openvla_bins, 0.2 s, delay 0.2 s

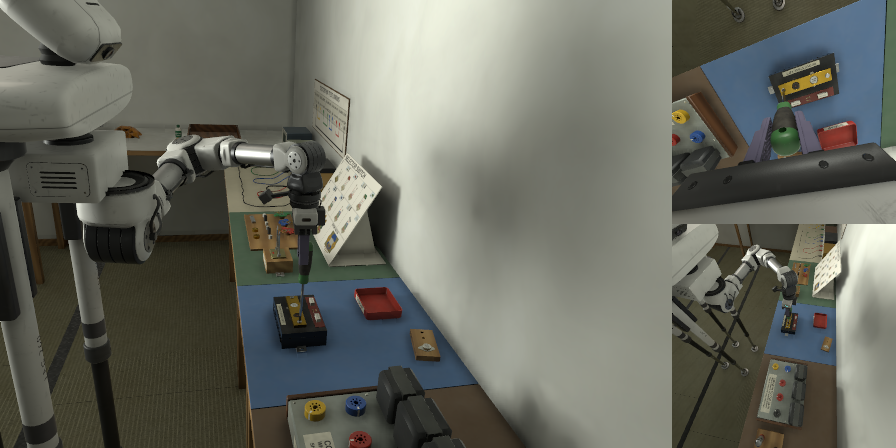R -74 71 1124, -5 93 36, -14 -36 92, 31. Base. Camera 709, 7 -93 -37

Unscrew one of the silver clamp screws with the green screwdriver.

127 128 128 132 50 98 50 128 128 128
